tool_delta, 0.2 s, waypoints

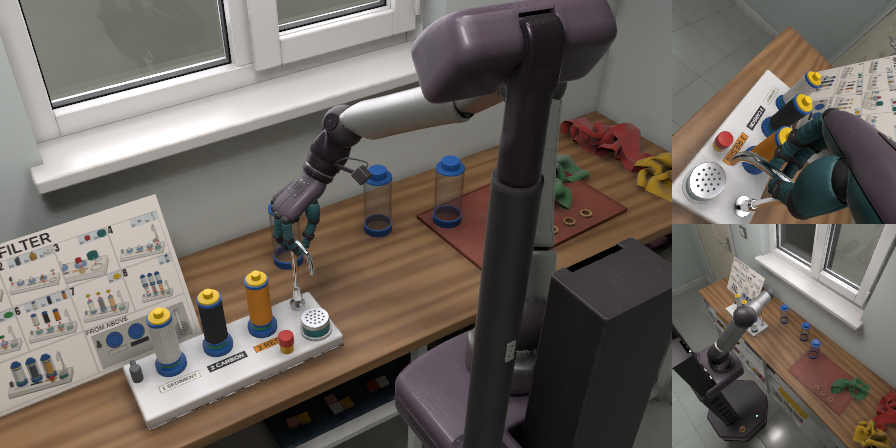R -101 849 1046, 0 100 -1, -85 -1 -53, 4, tips 15 36 124, 23 56 125, 4 55 126, -10 43 56, -22 42 51. Base. Camera 1868, -2 61 79, 100 4 0

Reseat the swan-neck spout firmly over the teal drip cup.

R501499507500500500496t503531485i497484493m501482490r500500500l501499501 B500500500
